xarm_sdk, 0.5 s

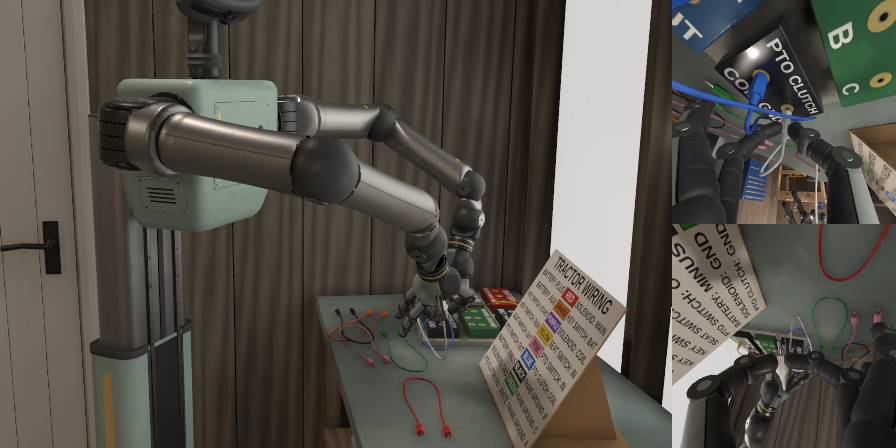R 485 198 148, 1 64 -77, -91 -32 -28, 5, tips 0 -15 129, 23 91 138, 0 8 131, -23 91 138. L 414 448 77, -12 -44 -89, 98 -18 -5, 4, tips 0 13 144, 23 -78 145, 0 -9 146, -23 -89 140. Base. Camera 846 -1203 606, -39 90 -19, 92 40 1
right.set_servo_cartesian([485.0, 197.6, 148.3, -160.3, 35.4, -59.1])
right.set_gripper_position(35)
right.move_thumb(0.0, -15.0, 129.0)
right.move_index(23.0, 91.0, 137.7)
right.move_middle(0.0, 8.0, 130.8)
right.move_ring(-23.0, 91.0, 137.8)
left.set_servo_cartesian([413.6, 448.3, 76.8, -177.0, 27.2, 80.9])
left.set_gripper_position(27)
left.move_thumb(0.0, 12.7, 143.8)
left.move_index(23.0, -77.9, 145.1)
left.move_middle(0.0, -9.1, 145.9)
left.move_ring(-23.0, -89.2, 139.9)
base.move(0.0, 0.0, 0.0)

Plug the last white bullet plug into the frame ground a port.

right.set_servo_cartesian([485.7, 198.0, 147.8, -160.3, 35.4, -59.1])
right.set_gripper_position(0)
right.move_thumb(0.0, -13.0, 128.0)
right.move_index(23.0, 91.1, 137.6)
right.move_middle(0.0, 3.9, 128.7)
right.move_ring(-23.0, 91.1, 138.3)
left.set_servo_cartesian([413.9, 449.0, 61.4, -176.6, 26.8, 81.1])
left.set_gripper_position(0)
left.move_thumb(0.0, -13.1, 129.8)
left.move_index(23.0, -78.4, 145.0)
left.move_middle(0.0, 29.1, 118.9)
left.move_ring(-23.0, -89.4, 140.1)
base.move(0.0, 0.1, 0.0)
